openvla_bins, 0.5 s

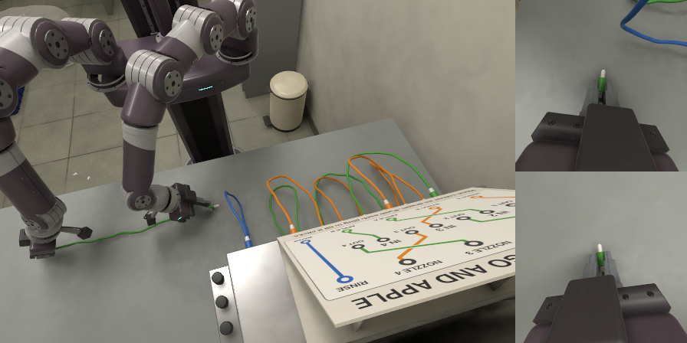R -591 219 744, -52 57 64, -32 -82 48, 14. L -156 109 814, 57 25 78, 29 83 -48, 14. Base. Camera 1625, -4 -49 -87

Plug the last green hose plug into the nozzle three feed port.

146 95 74 126 121 110 1 132 96 70 138 147 151 0 128 128 128
